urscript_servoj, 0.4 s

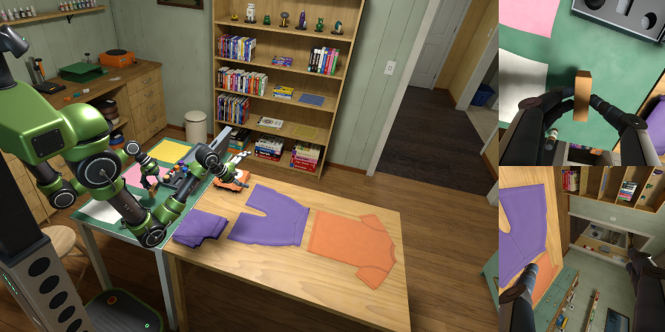R joints 18 12 123 -13 -100 -20, 624 -417 1120, 91 -27 -31, 38 25 89, 126, tips 0 -75 146, 12 74 147, -12 74 147. L joints -18 4 110 30 -86 135, 483 34 908, -1 0 -100, 38 -93 0, 17, tips 0 17 145, 12 -17 146, -12 -17 146. Torso joints 658. Base. Camera -300 -907 1895, 72 37 -58, 50 -87 6
servoj([0.3109, 0.2041, 2.1459, -0.2183, -1.7537, -0.3418]) # right
rq_move(0) # right
set_thumb([0.000, -0.075, 0.146]) # right
set_index([0.012, 0.074, 0.147]) # right
set_middle([-0.012, 0.074, 0.147]) # right
servoj([-0.3097, 0.0733, 1.9115, 0.5189, -1.5028, 2.3642]) # left
rq_move(220) # left
set_thumb([0.000, 0.017, 0.145]) # left
set_index([0.012, -0.017, 0.146]) # left
set_middle([-0.012, -0.017, 0.146]) # left
set_torso([0.658])
set_base([0.000, 0.000, 0.0000])

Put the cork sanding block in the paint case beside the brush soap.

servoj([0.3113, 0.2034, 2.1471, -0.2178, -1.7537, -0.3421]) # right
servoj([-0.2375, 0.3317, 1.5688, 0.5993, -1.5293, 2.1590]) # left
rq_move(250) # left
set_thumb([0.000, 0.007, 0.141]) # left
set_index([0.012, -0.010, 0.144]) # left
set_middle([-0.012, -0.008, 0.143]) # left
set_base([0.000, 0.000, 0.0001])
